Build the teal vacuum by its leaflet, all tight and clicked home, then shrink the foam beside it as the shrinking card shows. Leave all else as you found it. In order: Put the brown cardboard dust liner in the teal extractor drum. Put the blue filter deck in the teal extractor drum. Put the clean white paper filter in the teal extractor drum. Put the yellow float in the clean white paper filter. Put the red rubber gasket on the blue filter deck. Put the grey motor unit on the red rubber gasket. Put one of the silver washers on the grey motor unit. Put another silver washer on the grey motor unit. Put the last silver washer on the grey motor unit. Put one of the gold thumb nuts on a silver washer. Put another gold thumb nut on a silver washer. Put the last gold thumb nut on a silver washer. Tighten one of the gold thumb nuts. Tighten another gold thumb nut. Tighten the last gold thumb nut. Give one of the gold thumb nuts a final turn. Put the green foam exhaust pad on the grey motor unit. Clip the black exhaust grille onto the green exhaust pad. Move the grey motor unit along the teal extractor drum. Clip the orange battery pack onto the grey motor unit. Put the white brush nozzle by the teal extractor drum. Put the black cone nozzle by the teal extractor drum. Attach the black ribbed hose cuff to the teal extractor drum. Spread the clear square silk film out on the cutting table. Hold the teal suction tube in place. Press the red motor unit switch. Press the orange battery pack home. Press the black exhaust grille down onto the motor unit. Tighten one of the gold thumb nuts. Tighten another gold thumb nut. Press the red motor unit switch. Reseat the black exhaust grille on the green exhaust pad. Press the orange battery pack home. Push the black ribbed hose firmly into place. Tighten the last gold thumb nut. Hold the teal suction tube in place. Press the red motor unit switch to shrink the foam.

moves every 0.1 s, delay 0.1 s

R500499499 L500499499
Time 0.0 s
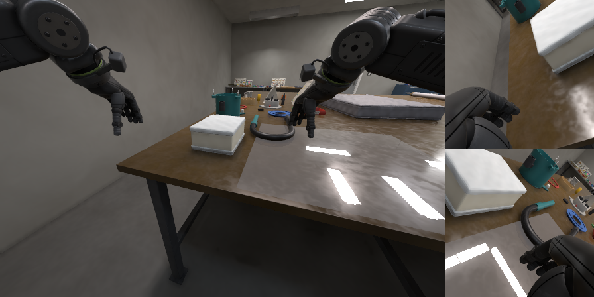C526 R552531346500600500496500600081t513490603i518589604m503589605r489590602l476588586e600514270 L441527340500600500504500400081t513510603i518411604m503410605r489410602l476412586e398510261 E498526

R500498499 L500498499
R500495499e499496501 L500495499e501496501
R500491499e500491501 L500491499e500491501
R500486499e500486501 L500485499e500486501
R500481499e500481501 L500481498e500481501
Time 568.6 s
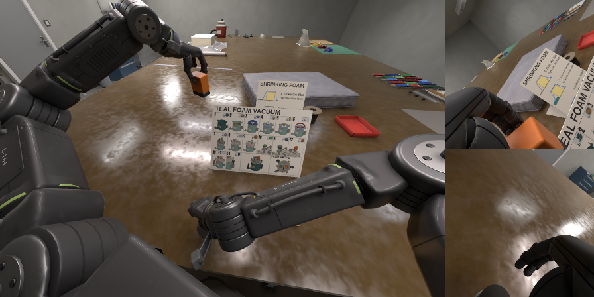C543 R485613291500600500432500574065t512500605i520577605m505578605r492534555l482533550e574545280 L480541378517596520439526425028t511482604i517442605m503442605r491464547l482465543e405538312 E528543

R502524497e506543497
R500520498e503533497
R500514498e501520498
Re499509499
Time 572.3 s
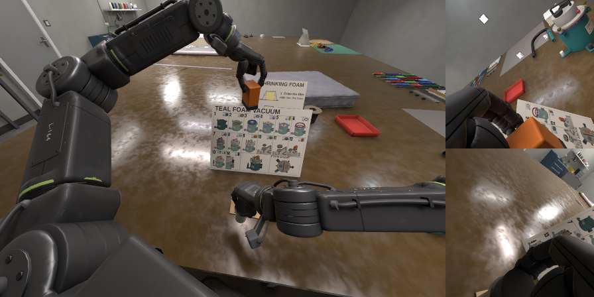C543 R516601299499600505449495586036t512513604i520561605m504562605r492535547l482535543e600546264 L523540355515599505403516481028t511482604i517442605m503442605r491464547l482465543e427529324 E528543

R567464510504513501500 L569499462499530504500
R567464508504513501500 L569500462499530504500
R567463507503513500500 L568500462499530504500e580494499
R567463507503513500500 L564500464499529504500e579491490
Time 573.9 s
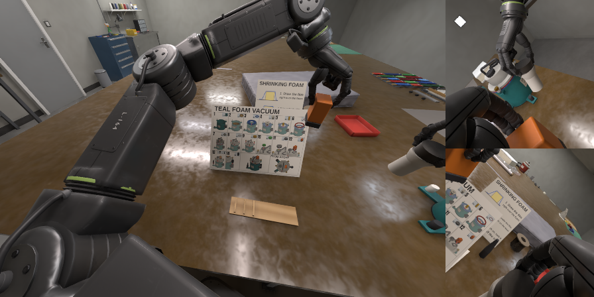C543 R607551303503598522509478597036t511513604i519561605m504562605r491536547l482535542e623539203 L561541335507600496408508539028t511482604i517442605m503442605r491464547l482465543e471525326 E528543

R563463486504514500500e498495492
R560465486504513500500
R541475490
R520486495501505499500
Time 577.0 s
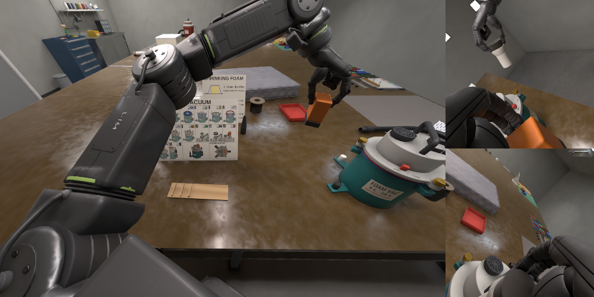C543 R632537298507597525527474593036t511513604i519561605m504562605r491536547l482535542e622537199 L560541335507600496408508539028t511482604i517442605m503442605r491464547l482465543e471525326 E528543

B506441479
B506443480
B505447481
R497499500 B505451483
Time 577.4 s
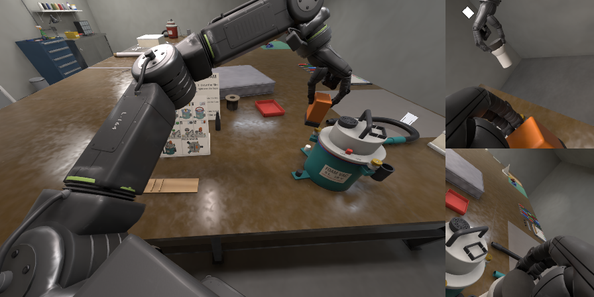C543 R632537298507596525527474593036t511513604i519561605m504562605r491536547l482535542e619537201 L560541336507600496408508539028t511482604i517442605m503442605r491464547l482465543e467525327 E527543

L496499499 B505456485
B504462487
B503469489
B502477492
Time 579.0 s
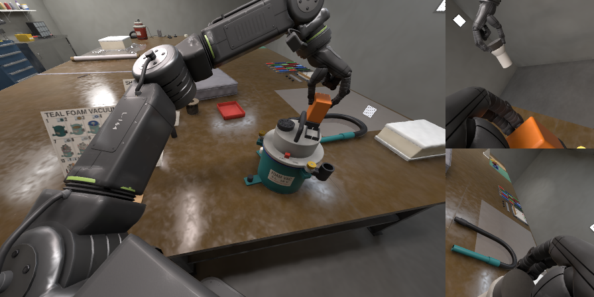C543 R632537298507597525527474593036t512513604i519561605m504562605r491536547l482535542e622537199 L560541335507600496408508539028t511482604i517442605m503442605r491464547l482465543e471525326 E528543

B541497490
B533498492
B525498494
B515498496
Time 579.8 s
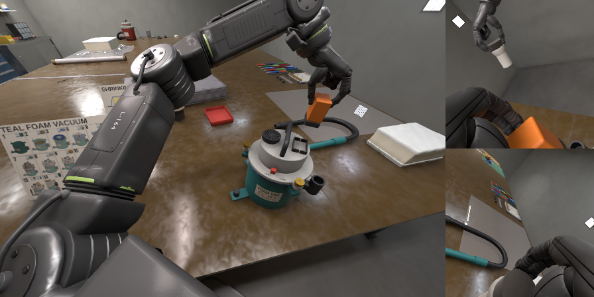C543 R632536297507596526527473593036t510513604i520561605m505562605r491536547l482535542e622537199 L560541335507600496408508539028t511482604i517442605m503442605r491464547l482465543e470525327 E527543

Rt506538486
hold
hold
hold
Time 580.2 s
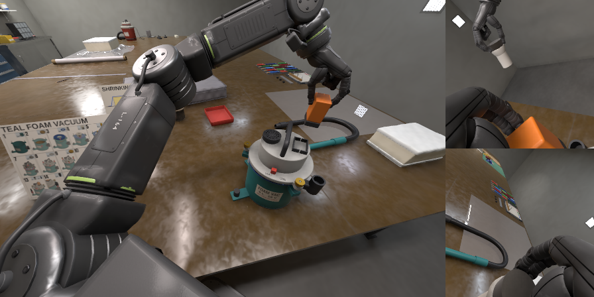C543 R632537298507597525527474593036t511513604i520561605m505562605r491536547l482535542e622537199 L560541336507600496408508539028t511482604i517442605m503442605r491464547l482465543e471525326 E528543

hold
hold
hold
L497514500
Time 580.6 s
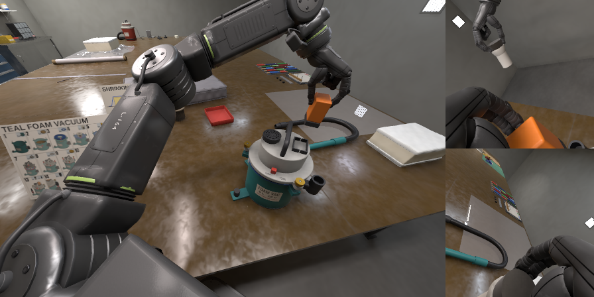C543 R632537298507596525527474593036t511513604i520561605m505562605r491536547l482535542e622537199 L560541336507600496408508539028t511482604i517442605m503442605r491464547l482465543e471525327 E528543

L496529500
L496540499t504461483i500521492m501518493
Rt507538486 L496540499
L497528499
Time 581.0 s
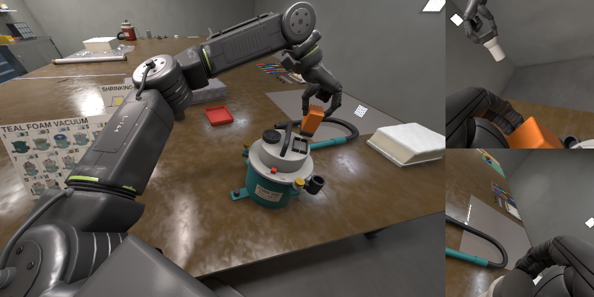C543 R632537298507597525527474593036t511513604i520561605m505562605r491536547l482535542e622537199 L560553336507600496408508539028t510482604i520442605m504442606r491464547l482465543e467531329 E528543

Le499505502
Lt507461483m500520492
hold
hold
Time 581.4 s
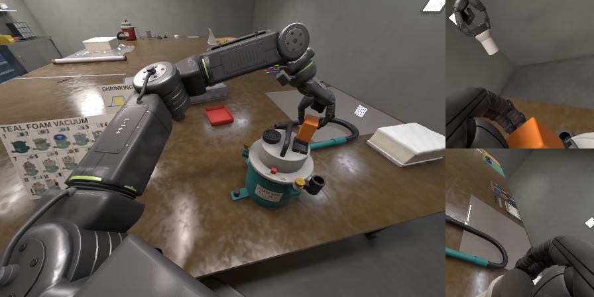C543 R632537298507596525527474593036t513513604i520561605m505562605r491536547l482535542e622537199 L560556335507600496408508539028t509482604i521443605m506441606r491464547l482465543e466533330 E528543

hold
hold
Lt509461483m497520491
L498499500
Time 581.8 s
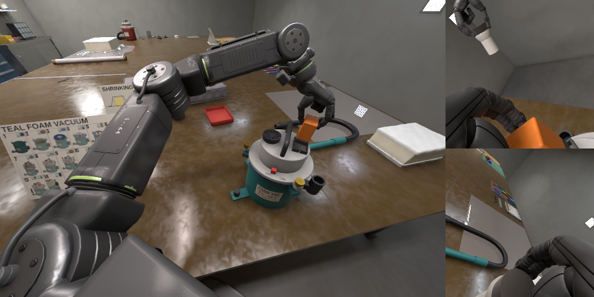C543 R632537298507596525527474593036t513513604i520561605m505562605r491536547l482535542e622537199 L560556336507600496408508539028t509482604i521443605m507441606r491464547l482465543e466532330 E528543

Rt503539485i497478492
hold
hold
L500500497504499502500
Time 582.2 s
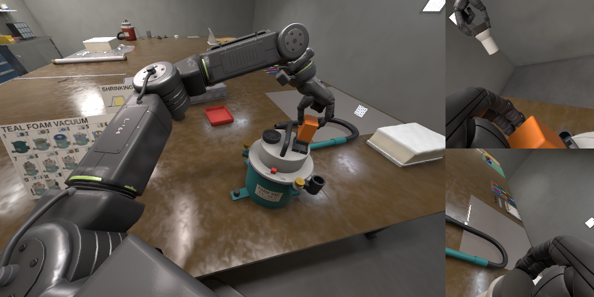C543 R632537298507596525527474593036t512513604i520561605m505562605r491536547l482535542e622537199 L560557336507600496408508539028t513483604i520442605m504442605r491464547l482465543e466532330 E528543

L501502494508499504500
L502503491510500505500
L502503490510500505500
L501503493507500504500
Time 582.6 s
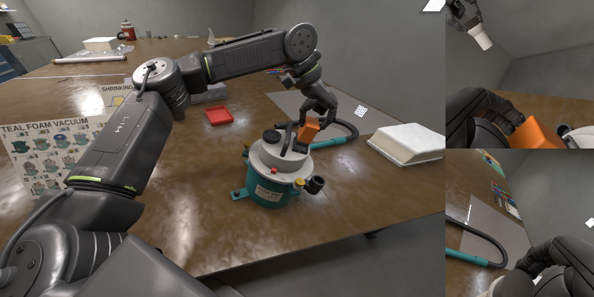C543 R632537298507597525527474593036t511513604i520561605m505562605r491536547l482535542e622537199 L560558334503600504408501539028t513483604i520442605m504442605r491464547l482465543e467530329 E528543

L500503496504500502500
L498503499
L498503499
L499501498
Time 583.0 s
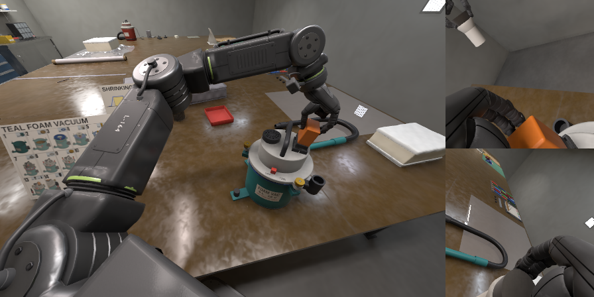C543 R632537298507596525527474593036t511513604i520561605m505562605r491536547l482535542e622537199 L561559334500600509408497539028t513483604i520442605m504443605r491464547l482465543e468529328 E528543

L499500496500500499500
Rt506539486 L498500498497500497500
L496501501494500495500
L494502504491500494500
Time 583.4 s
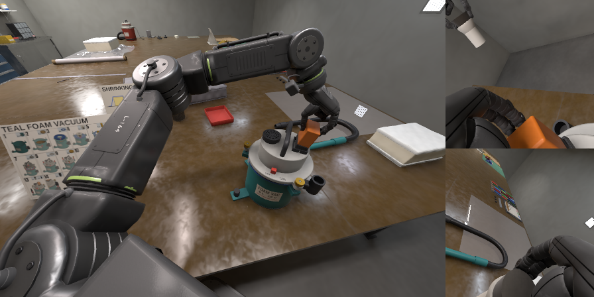C543 R632537298507596525527474593036t512513604i520561605m505562605r491536547l482535542e622537199 L561560333502600507408499538028t513483604i520443605m504442605r491464547l482465543e468530329 E528543

L494503505491500494500
L495504504493500496500
L496505502
L497504500498500499500
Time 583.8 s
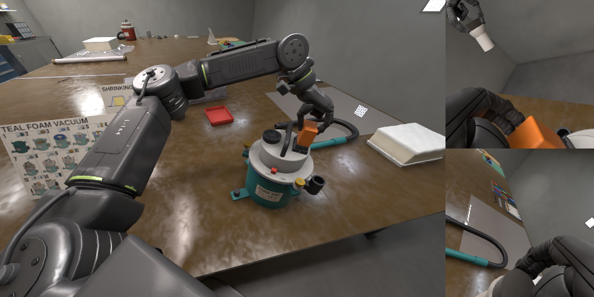C543 R632537298507597525527474593036t512513604i520561605m505562605r491536547l482535542e622537199 L560560334508600498408508538028t513483604i520442605m504442605r491464547l482465543e465534330 E528543

hold
L498504500
hold
hold
L498502500
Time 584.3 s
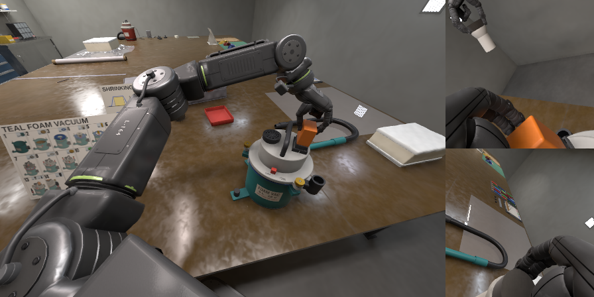C543 R632537298507596525527474593036t512513604i520561605m505562605r491536547l482535542e622537200 L560560335509600497408509538028t513483604i520442605m504442605r491464547l482465543e465535331 E528543

L498500500
L498499500
L499499500
hold
L499500500
L499501500
L498502500e501499500
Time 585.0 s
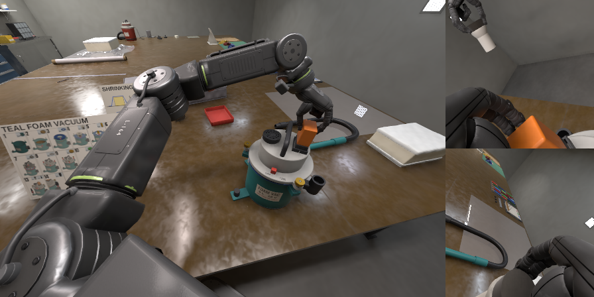C543 R632537298507596525527474593036t512513604i520561605m505562605r491536547l482535542e622537199 L560560335508600497408509538028t513483604i520442605m504443605r491464547l482465543e465535331 E528543

L498503500t504460482i497521491m501518492e500499500
L498504500
hold
hold
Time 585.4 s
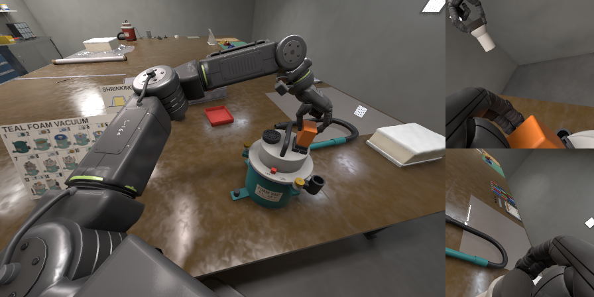C543 R632537298507596525527474593036t512513604i520561605m505562605r491536547l482535542e622537200 L560561335508600497408509538028t513483604i519442605m505442605r491464547l482465543e465534331 E528543

L498501500500501500500
L498500500500502500500
L499499499
L500500499
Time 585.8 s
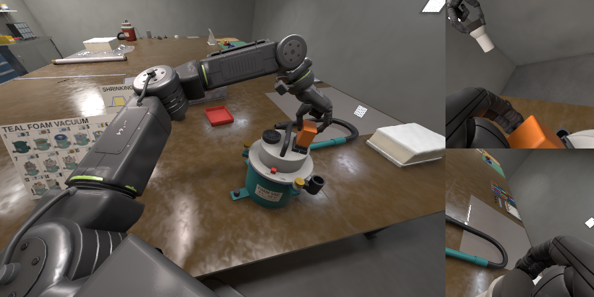C543 R632537298507596525527474593036t512513604i520561605m505562605r491536547l482535542e622537200 L560561335508600497408508539028t513483604i518442605m505442605r491464547l482465543e465534331 E528543

L500500498
L500500498
L500500498
L500500499
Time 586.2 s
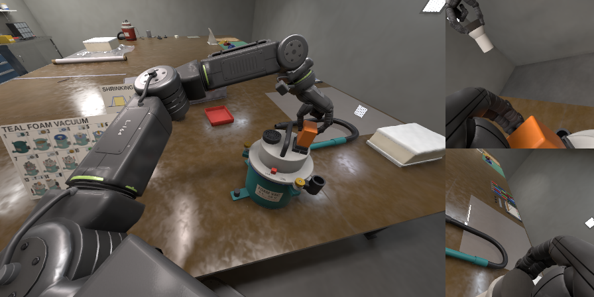C543 R632537298507596525527474593036t512513604i520561605m505562605r491536547l482535542e622537199 L560561335508600497409508540028t513483604i518442605m505442605r491464547l482465543e466534331 E528543

L499501499
L499502498t503460482i499521492
L498502499
L498503499
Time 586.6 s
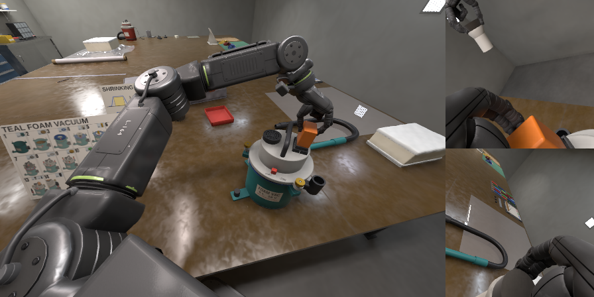C543 R632537298507596525527474593036t512513604i520561605m505562605r491536547l482535542e622537199 L560562335508600497409508540028t512483604i520442605m505442605r491464547l482465543e466535331 E528543

hold
hold
hold
L499503500
L499506499
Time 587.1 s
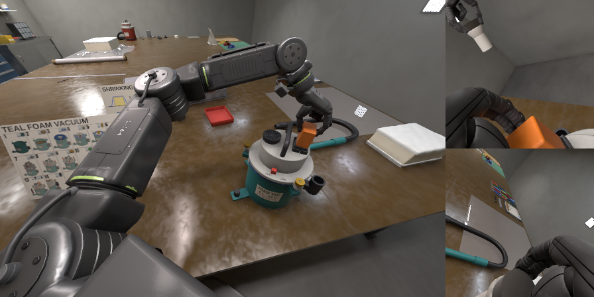C543 R632537298507596525527474593036t512513604i520561605m505562605r491536547l482535542e622537199 L560562335508600497409508540028t511483604i520443605m506442605r491464547l482465543e466535331 E528543

L498508499
L498509499
L499511500500500500500t506460482
L499512500
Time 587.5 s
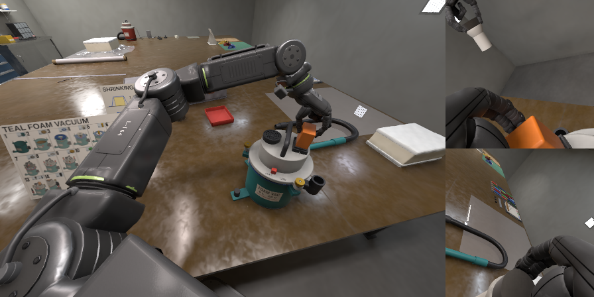C543 R632537298507596525527474593036t512513604i520561605m505562605r491536547l482535542e622537200 L560563335508600497409509540028t511482604i520443605m506442605r491464547l482465543e466536331 E528543

L499510500
Li497519494m499519491
L499509499500500501500
hold
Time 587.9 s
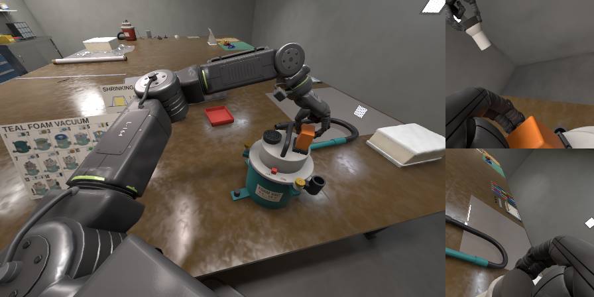C543 R632537298507596525527474593036t512513604i520561605m505562605r491536547l482535542e623537200 L560564335509600498409509539028t511483604i519443605m506442604r491464547l482465543e466536332 E528543

hold
L500508500
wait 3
L500505500
L500501500
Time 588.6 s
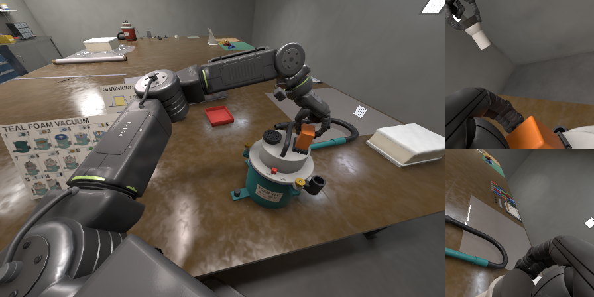C543 R632537298507596525527474593036t512513604i520561605m505562605r491536547l482535542e623537200 L560564335508600498408509539028t511483604i519443605m506442604r491464547l482465543e466536332 E528543

L500498500
L499496499
L499495499
hold
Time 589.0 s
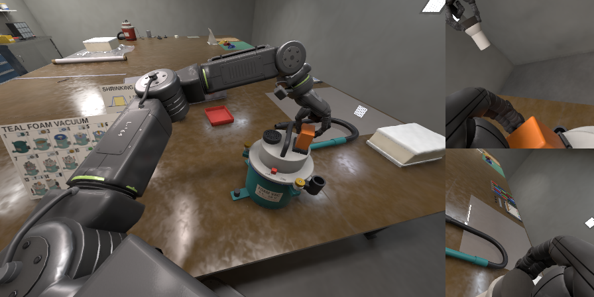C543 R632537298507597525527474593036t512513604i520561605m505562605r491536547l482535542e622537199 L560563335507600497408508540028t511483604i519443605m506442604r491464547l482465543e466536331 E528543

L499496499
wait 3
L498496499
hold
hold
L498499499t503469489i499515495m498515494
L498500499t501489498i500505499m499505499
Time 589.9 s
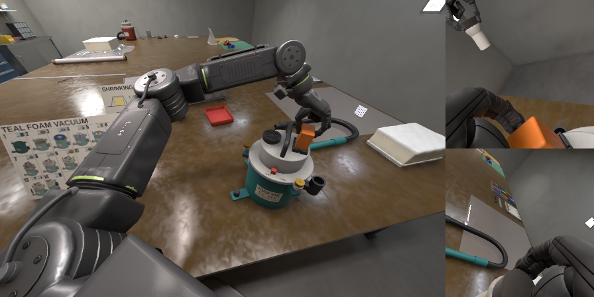C543 R632537298507597525527474593036t512513604i520561605m505562605r491536547l482535542e622537199 L560563334508600497409508540028t511483604i519443605m506442605r491464547l482465543e465536331 E528543

L498501499t500501500i500499500m501500500
Lt500501500m501499500
Lt500501500i499498500m501498500
L497499500t501501500i499498500m500498500
L498494500t501505499i500494500m500494500r500501501l500500501
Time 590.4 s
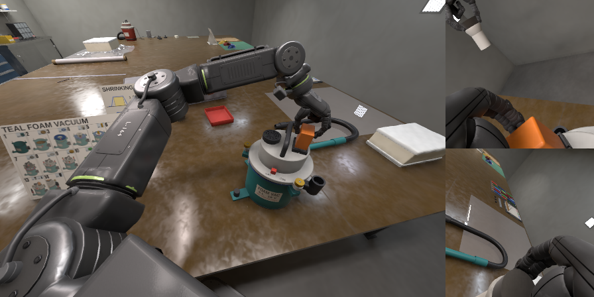C543 R632537298507596525527474593036t512513604i520561605m505562605r491536547l482535542e622537199 L560564334508600497408508539034t511486605i519440605m507440605r491464547l482465543e465536331 E528543

L498485499t501506500i501491500m499491500r500501504l501502502e503491497
L498472499t501504500i501493500m499493500r500501503l500501504e505485495
L498463499t501501500m499497500r500501506l500501503e507481493
L498469499r500501504
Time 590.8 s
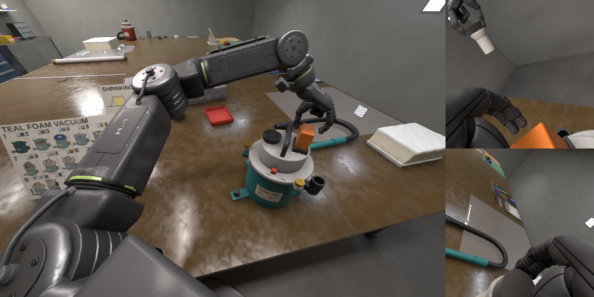C543 R632537298507597525527474593036t512513604i520561605m505562605r491536547l482535542e622537199 L560558335508600498408508539047t512491604i519432605m506432605r491465550l482467546e465533330 E528543

Lt500499500r500501504l500500501
Lt500499500r500500502l501500501
hold
Ll500500501
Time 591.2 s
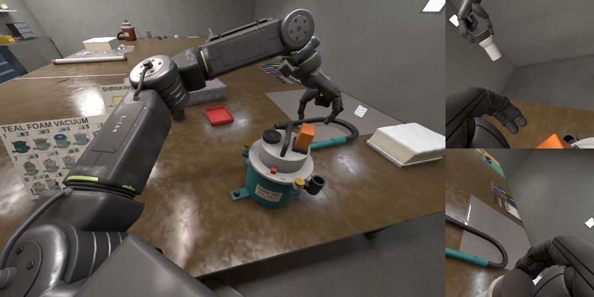C543 R632537298507596525527474593036t512513604i520561605m505562605r491536547l482535542e622537199 L560551335508600498408508539046t513490604i519432605m506432605r492466555l482467548e467530329 E528543

Ll500500501
L489500506500494500500l500500501
L472500520500483500500l500500501
L456502534500474500500l500500501
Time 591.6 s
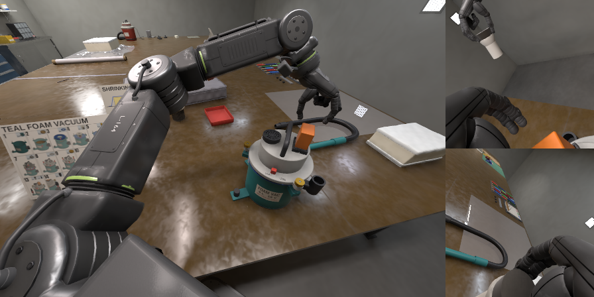C543 R632537298507596525527474593036t512513604i520561605m505562605r491536547l482535542e622537199 L558552336508600498407508536045t513490604i519432605m506432605r492466555l482467549e465530329 E528543

L446505540500469500500e444497500
L443510540500467501500e444497496
L443514539500467501500l501500501e447499494
L444517538500467501500e451502492
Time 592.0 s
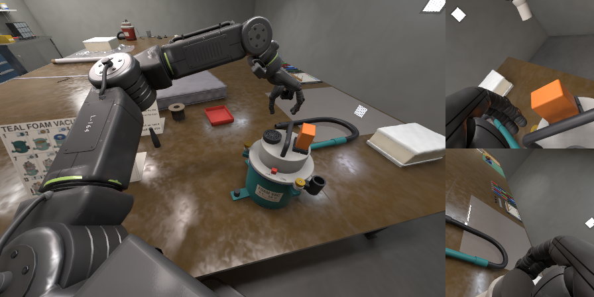C543 R632536298507596525527474593036t512513604i520561605m505562605r491536547l482535542e622537199 L541554349507600501400507500045t513490604i519432605m506432605r492466555l482467549e448529329 E528543

L444519537499467501500e454504490
L444520536499467501500
L443520534499467501500
L443519532500467501500
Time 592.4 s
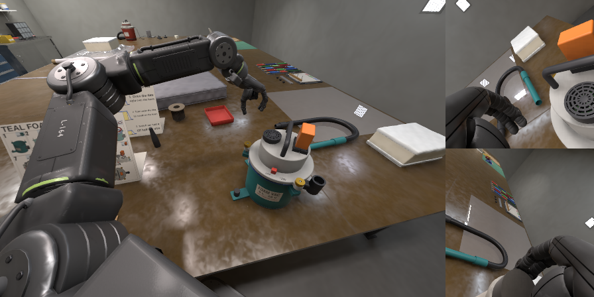C543 R632536298507596525527474593036t512513604i520561605m505562605r491536547l482535542e622537199 L522561363506600502408507462045t513490604i519432605m506432605r492466555l482467550e431530326 E528543

L443520531500467501500
L443520530500467501500e472507488
L443520531499467502500
L443520530499467502500
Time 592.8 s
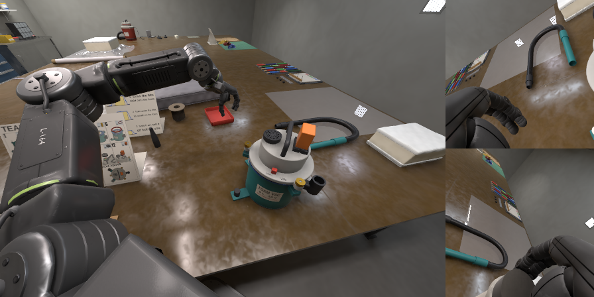C543 R632536298507596525527474593036t512513604i520561605m505562605r491536547l482535542e622537199 L503568374505600503430506429045t513490604i519432605m506432605r492466555l482467550e419533322 E528543

L442520529499467501500
L442520527500466501500
L441520525500466501500e486507492
L441520524499466501500
